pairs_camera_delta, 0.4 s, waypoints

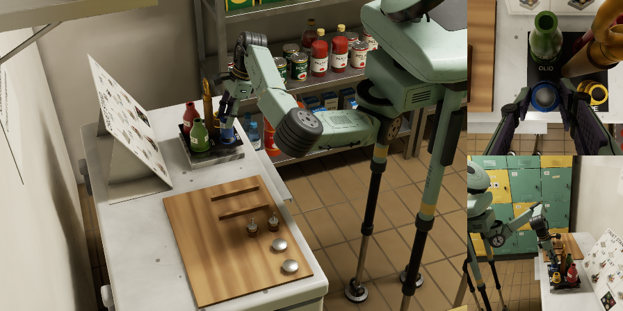R -20 -112 1766, -29 80 52, -31 -59 74, 39. Camera 1181, -4 -77 -64

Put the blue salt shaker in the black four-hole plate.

position x=+0 y=+4 z=+5 rotation rx=+0.3 ry=+0.5 rz=-0.3 grip=-11
